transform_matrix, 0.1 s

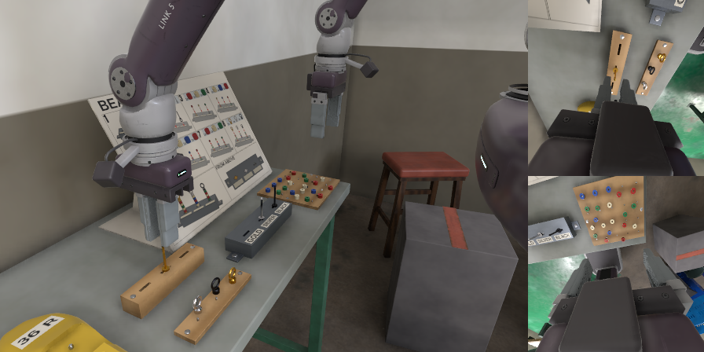R 439 -220 172, 1 0 -100, -1 -100 0, 94. L 546 207 97, 1 0 -100, -100 0 -1, 20. Base. Camera 206 540 389, 42 -82 -40, -89 -46 1
right matrix: 1.000 -0.009 0.007 0.439 -0.009 -1.000 -0.001 -0.220 0.007 0.001 -1.000 0.172; gripper: 0.094
left matrix: -0.002 -1.000 0.012 0.546 -1.000 0.002 0.002 0.207 -0.002 -0.012 -1.000 0.097; gripper: 0.020
base: 0.000 0.000 0.000

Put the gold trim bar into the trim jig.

right matrix: 1.000 -0.009 0.007 0.439 -0.009 -1.000 -0.001 -0.220 0.007 0.001 -1.000 0.171
left matrix: -0.002 -1.000 0.012 0.548 -1.000 0.002 0.003 0.206 -0.003 -0.012 -1.000 0.091
